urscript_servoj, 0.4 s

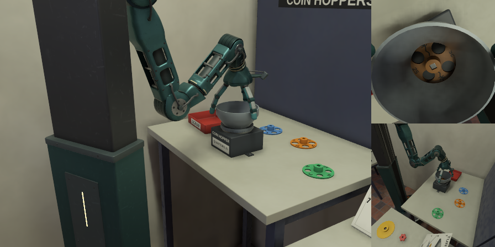R joints 27 10 123 19 -97 158, 426 -136 145, 0 0 -100, -100 -6 0, 148, tips 0 -88 150, 76 44 151, -76 44 151. Torso joints 770. Base. Camera -691 -644 534, 79 51 -34, 54 -84 -3
servoj([0.4717, 0.1730, 2.1426, 0.3364, -1.6863, 2.7553])
rq_move(0)
set_thumb([0.000, -0.088, 0.150])
set_index([0.076, 0.044, 0.151])
set_middle([-0.076, 0.044, 0.151])
set_torso([0.770])
set_base([0.000, 0.000, 0.0000])

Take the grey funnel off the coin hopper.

servoj([0.4719, 0.1714, 2.1440, 0.3366, -1.6847, 2.7546])
rq_move(75)
set_thumb([0.000, -0.065, 0.156])
set_index([0.043, 0.024, 0.158])
set_middle([-0.043, 0.024, 0.158])
set_base([0.000, 0.000, 0.0002])
